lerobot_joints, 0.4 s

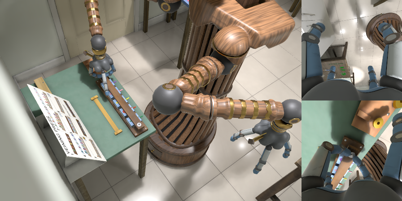R joints 53 103 -115 129 84 -63 -91, 515 -225 65, 0 0 -100, -97 24 0, 14, tips 0 -17 163, 137 0 164, 0 17 163, -137 0 165. L joints 14 107 73 132 -114 -91 -17, 148 626 345, 0 0 -100, 68 -74 0, 195, tips 0 110 179, 110 0 179, 0 -110 179, -110 0 179. Torso joints 285. Camera 831 803 1383, -31 -47 -83, -88 48 6
{"right_j1.pos": 52.5, "right_j2.pos": 102.6, "right_j3.pos": -115.1, "right_j4.pos": 129.0, "right_j5.pos": 84.1, "right_j6.pos": -62.6, "right_j7.pos": -91.1, "right_grip.pos": 7, "right_thumb_x.pos": 0.0, "right_thumb_y.pos": -16.9, "right_thumb_z.pos": 162.7, "right_index_x.pos": 137.0, "right_index_y.pos": -0.1, "right_index_z.pos": 164.5, "right_middle_x.pos": 0.3, "right_middle_y.pos": 16.9, "right_middle_z.pos": 162.8, "right_ring_x.pos": -136.9, "right_ring_y.pos": 0.0, "right_ring_z.pos": 164.6, "left_j1.pos": 14.5, "left_j2.pos": 107.2, "left_j3.pos": 72.6, "left_j4.pos": 132.5, "left_j5.pos": -114.2, "left_j6.pos": -90.8, "left_j7.pos": -17.0, "left_grip.pos": 100, "left_thumb_x.pos": 0.0, "left_thumb_y.pos": 109.8, "left_thumb_z.pos": 178.8, "left_index_x.pos": 109.8, "left_index_y.pos": 0.0, "left_index_z.pos": 178.8, "left_middle_x.pos": 0.0, "left_middle_y.pos": -109.8, "left_middle_z.pos": 178.8, "left_ring_x.pos": -109.8, "left_ring_y.pos": 0.0, "left_ring_z.pos": 178.8, "t1.pos": 284.9}

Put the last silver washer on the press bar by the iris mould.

{"right_j1.pos": 52.5, "right_j2.pos": 102.6, "right_j3.pos": -115.1, "right_j4.pos": 129.0, "right_j5.pos": 84.1, "right_j6.pos": -62.6, "right_j7.pos": -91.0, "right_grip.pos": 10, "right_thumb_x.pos": 0.0, "right_thumb_y.pos": -19.5, "right_thumb_z.pos": 162.7, "right_index_x.pos": 136.6, "right_index_y.pos": -0.1, "right_index_z.pos": 164.7, "right_middle_x.pos": 0.3, "right_middle_y.pos": 19.4, "right_middle_z.pos": 163.0, "right_ring_x.pos": -136.5, "right_ring_y.pos": 0.0, "right_ring_z.pos": 164.8, "left_j1.pos": 14.5, "left_j2.pos": 107.2, "left_j3.pos": 72.6, "left_j4.pos": 132.5, "left_j5.pos": -114.2, "left_j6.pos": -90.8, "left_j7.pos": -17.0, "left_grip.pos": 100, "left_thumb_x.pos": 0.0, "left_thumb_y.pos": 109.8, "left_thumb_z.pos": 178.8, "left_index_x.pos": 109.9, "left_index_y.pos": 0.0, "left_index_z.pos": 178.8, "left_middle_x.pos": 0.0, "left_middle_y.pos": -109.9, "left_middle_z.pos": 178.8, "left_ring_x.pos": -109.9, "left_ring_y.pos": 0.0, "left_ring_z.pos": 178.8, "t1.pos": 285.0}
